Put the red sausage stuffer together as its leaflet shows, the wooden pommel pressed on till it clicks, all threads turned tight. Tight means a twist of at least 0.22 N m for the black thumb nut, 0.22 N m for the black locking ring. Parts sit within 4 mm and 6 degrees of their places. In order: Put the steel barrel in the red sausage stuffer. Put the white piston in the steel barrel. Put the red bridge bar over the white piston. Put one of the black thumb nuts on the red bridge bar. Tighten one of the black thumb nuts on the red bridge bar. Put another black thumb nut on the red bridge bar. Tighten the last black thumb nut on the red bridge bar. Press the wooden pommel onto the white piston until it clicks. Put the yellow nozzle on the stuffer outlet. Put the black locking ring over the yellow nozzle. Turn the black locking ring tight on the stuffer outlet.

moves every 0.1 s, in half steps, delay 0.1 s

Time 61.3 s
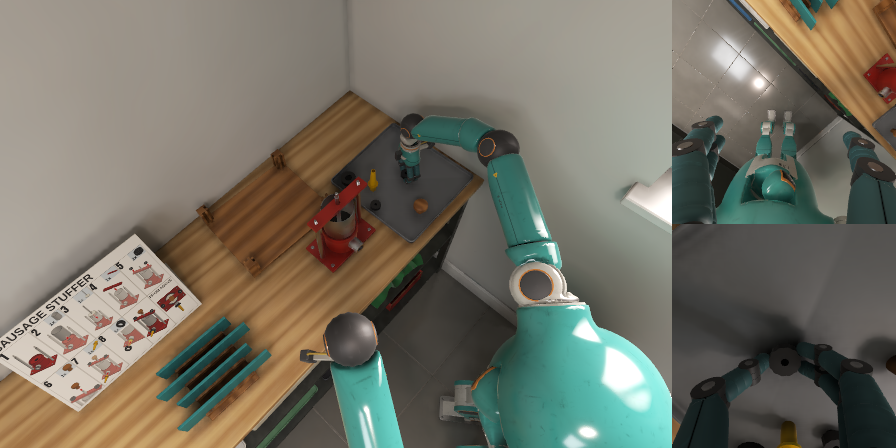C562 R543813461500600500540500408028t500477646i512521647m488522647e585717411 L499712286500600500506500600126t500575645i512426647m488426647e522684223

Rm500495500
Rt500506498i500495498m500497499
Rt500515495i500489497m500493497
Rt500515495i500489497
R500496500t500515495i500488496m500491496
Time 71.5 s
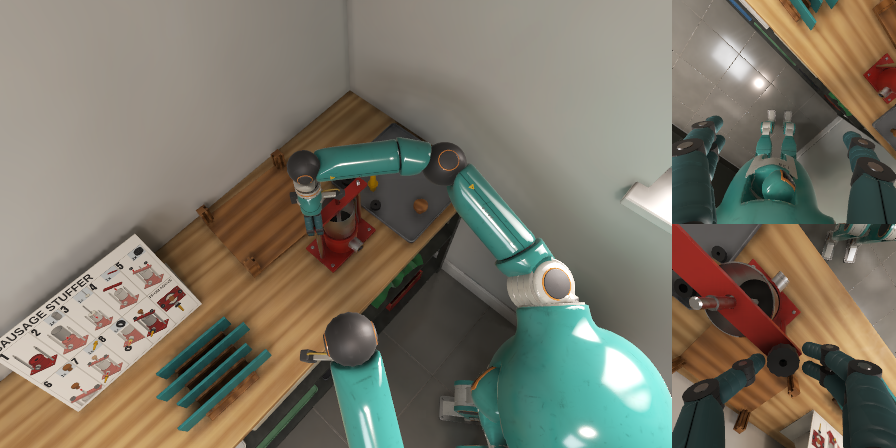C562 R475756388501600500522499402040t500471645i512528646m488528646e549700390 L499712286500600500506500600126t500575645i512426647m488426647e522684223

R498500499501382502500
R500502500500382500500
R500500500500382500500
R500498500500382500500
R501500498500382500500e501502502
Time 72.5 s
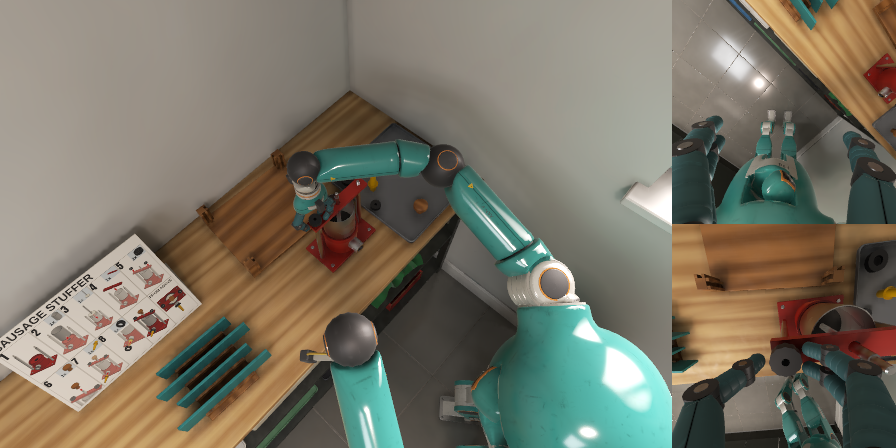C562 R475756388501600500564499577040t500471645i512528646m488528646e549703392 L499712286500600500506500600126t500575645i512426647m488426647e522684223

R502500499501382502500
R500498500501382502500
R501500502500382500500
R500500500500382500500
R502500499500382500500t500504500i500496500m500497500
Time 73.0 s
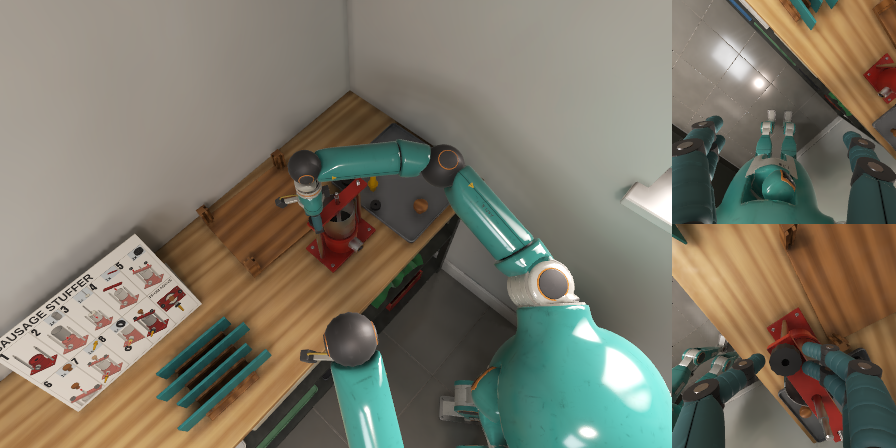C562 R475755388500600500460501592040t500471645i512528646m488528646e549705393 L499712286500600500506500600126t500575645i512426647m488426647e522684223

R502500501500382500500t500505500i500495500m500496500e502500501
R501500502500390500500t500505500
R500500500500428500500t500505500i500495500m500496500
R500500500t500505500i500495500m500496500
R500500500500524500500t500505500
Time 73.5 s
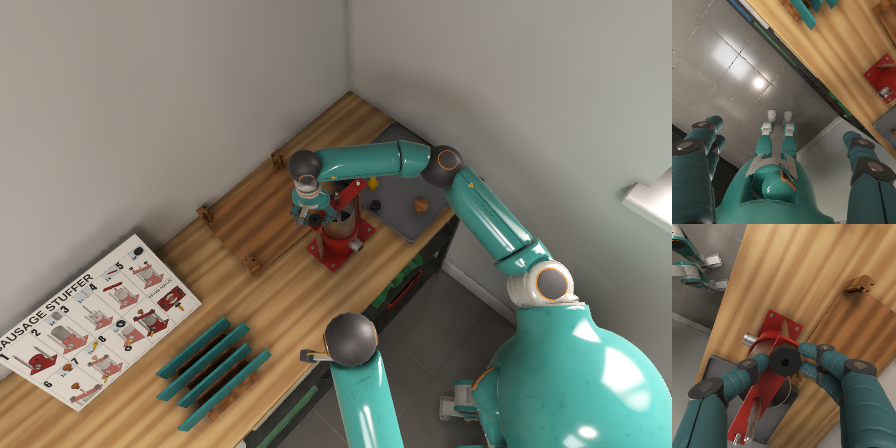C562 R475755388501600500402501519030t500476645i512523646m488524646e549706393 L499712286500600500506500600126t500575645i512426647m488426647e522684223

R499500498500564500500t500501500i500499500m500501500
R499500498500594500500t500506498i500496499m500497499
R499500498500610500500t500511496i500491497m500492498
R500500500500616500500t500515494i500488496m500488497e501488498
R498500501500618500500
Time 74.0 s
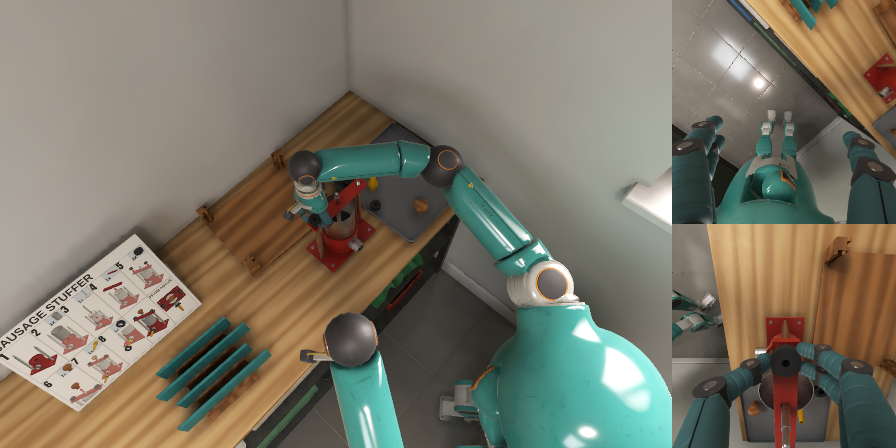C562 R475755388501600500431501573025t500479645i512521647m488522646e549706393 L499712286500600500506500600126t500575645i512426647m488426647e522684223

R500500500499618498500t500514495i500488496m500489497
R500500500499618498500t500512496i500490497m500491498
R500500500500618500500t500510497i500491498m500492498
R500500500500618500500t500512496i500490497m500491498
R500500500500618500500t500514495i500488496m500490497e501490498
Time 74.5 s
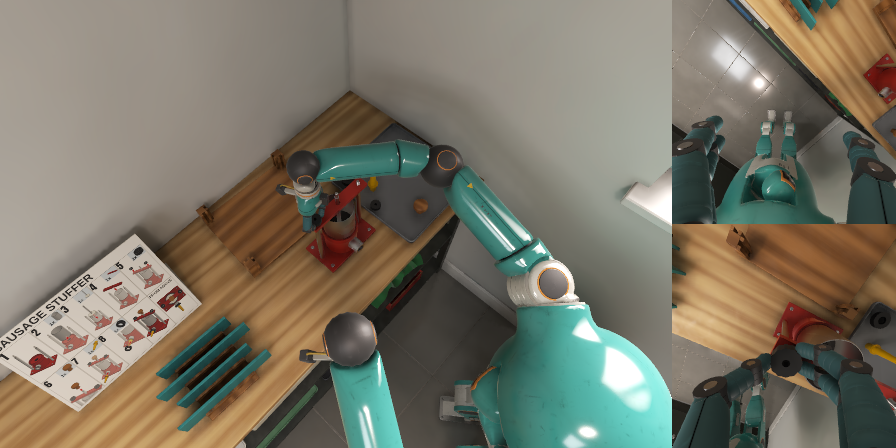C562 R475755388501600500535500594024t500480645i512520646m488521646e549704392 L499712286500600500506500600126t500575645i512426647m488426647e522684223

R500500500499618498500m500489497
R501500498499618498500
R501500498500618500500
R501500498500618500500e502490499
R499500498500618500500
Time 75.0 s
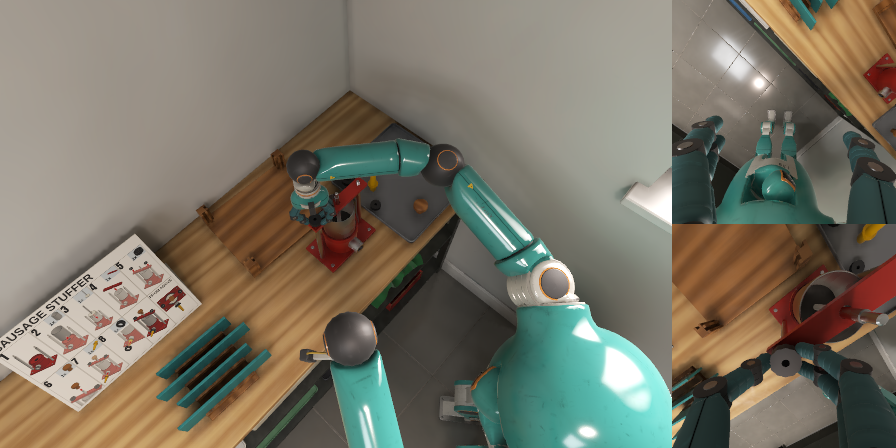C562 R475755389501600500599499510024t500480645i512520646m488521646e549702391 L499712287500600500506500600126t500575645i512426647m488426647e522684223

R499500498500616500500
R499500498500616500500
R499500498498618501500e501490496 Le500500500
R499500498498618501500
R499500496500618500500
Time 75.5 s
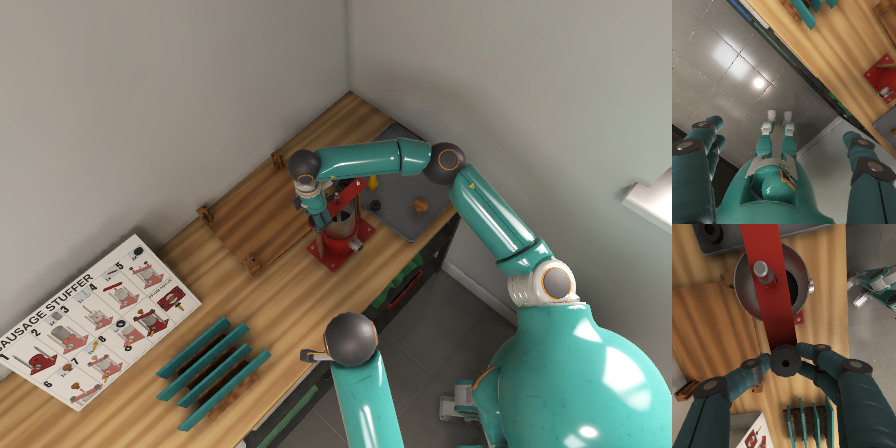C562 R475755389501600500554500416024t500480645i512520646m488521646e549700391 L499712286500600500506500600126t500575645i512426647m488426647e522684223

R499500496499618498500
R499500496499618498500
R499500498500618500500e501488496 Le501500502
R499500498500616500500
R499500498500610500500t500511496i500492497m500492497
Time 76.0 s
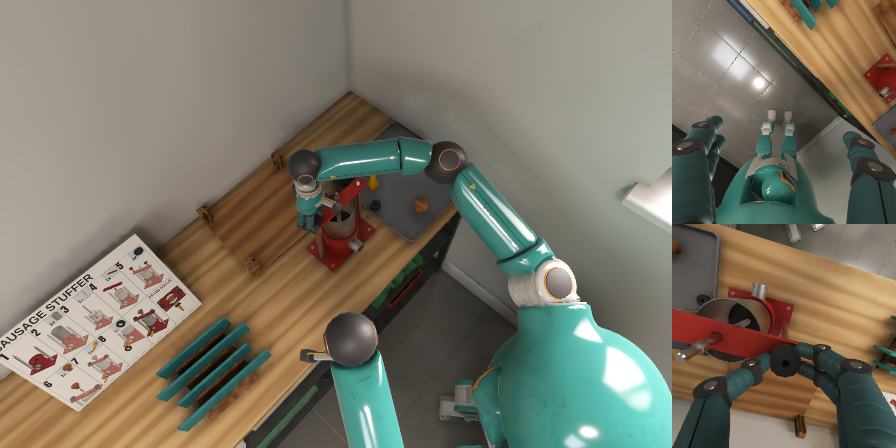C562 R475756389501600500448500415024t500480645i512520646m488521646e550698390 L499712287500600500506500600126t500575645i512426647m488426647e522684223

R498500499500574500500t500504499i500497499m500497499
R498500499500534500500t500499500i500501500m500501500
Rt500498500i500502500m500502500
Rt500497500i500504500m500504500
Rt500497500i500505500m500505500
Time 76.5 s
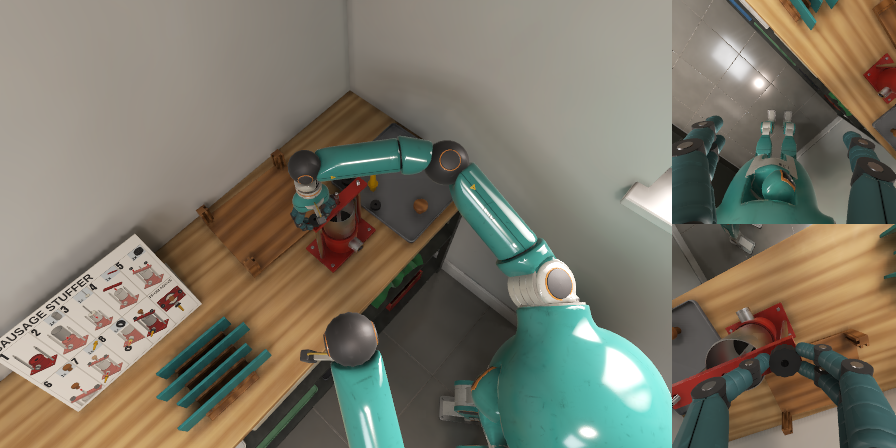C562 R475755388501600500410501456028t500477646i512521646m488522646e550697389 L499712286500600500506500600126t500575645i512426647m488426647e522684223

Rt500494500i500506500m500505500
hold
R500500500500496500500t500497500
R502500499500470500500
R502500499500436500500
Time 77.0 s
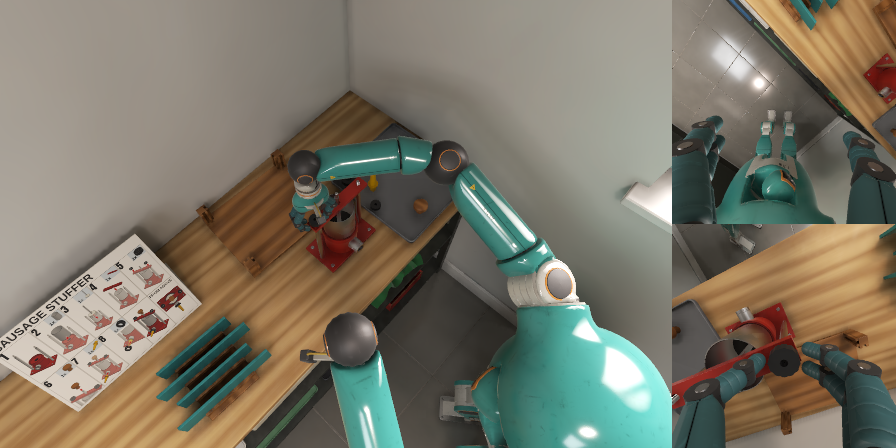C562 R475755388501600500411501455040t500471646i512527646m488527646e550697389 L499712286500600500506500600126t500575645i512426647m488426647e522684223

R501500502500408500500
R499498502501390502500e501502502
R498500501501384502500
R500500500500382500500
R500500500500382500500
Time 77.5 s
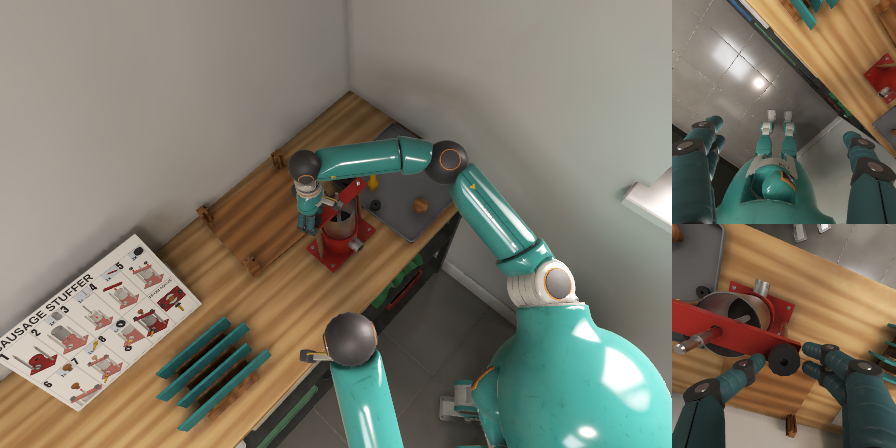C562 R475755388500600500476500403040t500471646i512528646m488528646e550698390 L499712286500600500506500600126t500575645i512426647m488426647e522684223

R498500501500384500500
R498500501500384500500
R498500499500382500500e499502498
R499500498500382500500
R499500498501382502500
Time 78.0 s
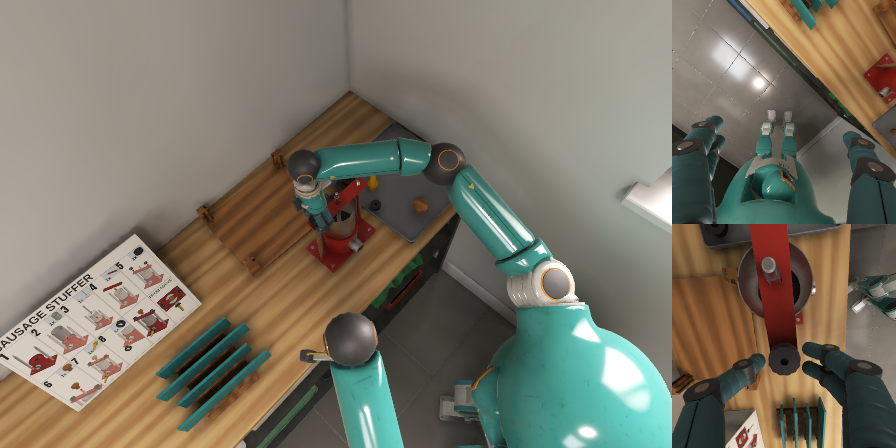C562 R475755388501600500576499435040t500471646i512528646m488528646e549701391 L499712286500600500505500600126t500575645i512426647m488426647e522684223

R500502500500382500500
R500500500500382500500
R499500498500382500500
R502500499501382502500e501500504
R502500499501384502500
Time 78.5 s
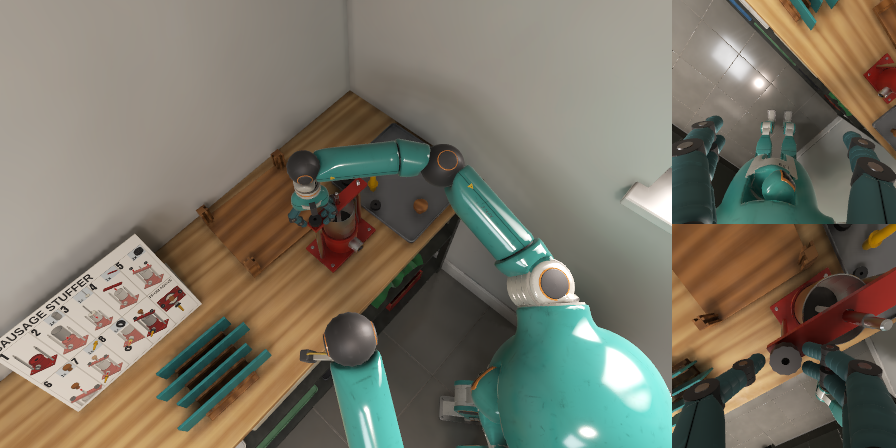C562 R475755388501600500592499540040t500471646i512528646m488528646e549703391 L499712286500600500506500600126t500575645i512426647m488426647e522684223

R501500498500384500500
R499502498500382500500
R500500500500382500500
R502500501500382500500
R502500499500382500500e502500501
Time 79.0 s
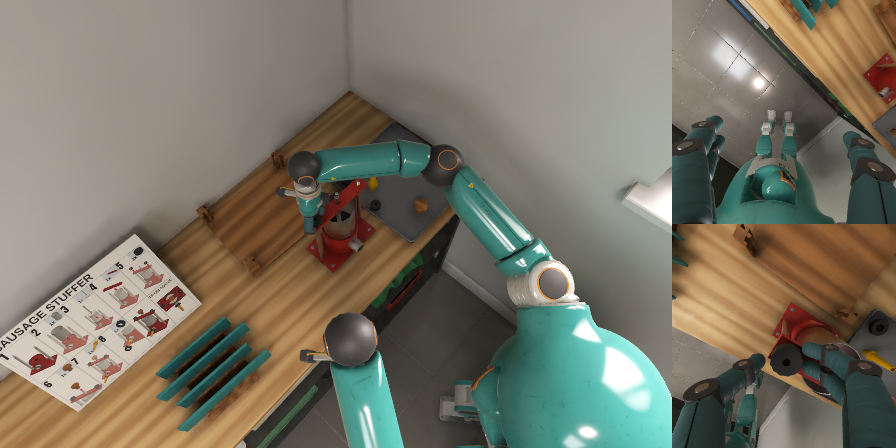C562 R475755388501600500505500600040t500471646i512528646m488528646e549704392 L499712286500600500506500600126t500575645i512426647m488426647e522684223

R502500499500382500500
R500498500500384500500t500504500i500497500m500497500
R501500502500384500500t500505500i500495500m500496500
R501500502500388500500t500505500m500496500
R501500502498422501500t500505500i500495500m500496500
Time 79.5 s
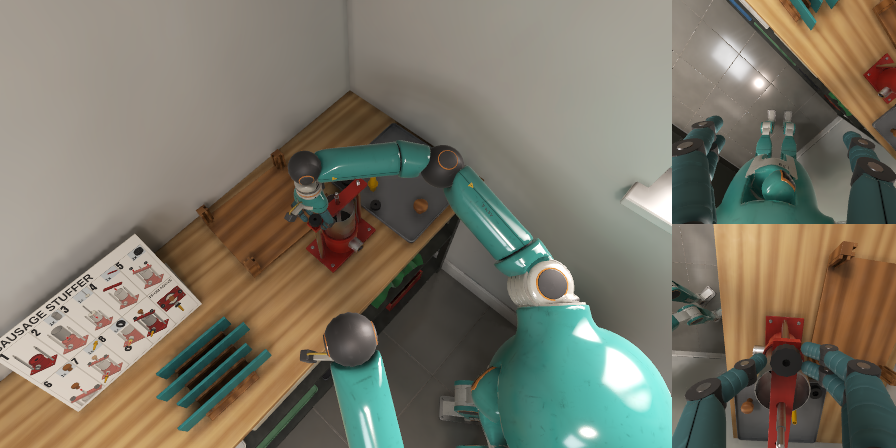C562 R475755388501600500413501549035t500474646i512526646m488526646e549706393 L499712286500600500506500600126t500575645i512426647m488426647e522684223

R500500500500468500500t500505500i500495500m500496500
R500500500500520500500t500505500m500501500
R499500498500562500500t500501500i500499500e501490498
R500500500500592500500t500505498i500497499m500496499
R499500498500608500500t500510496i500493498m500492498
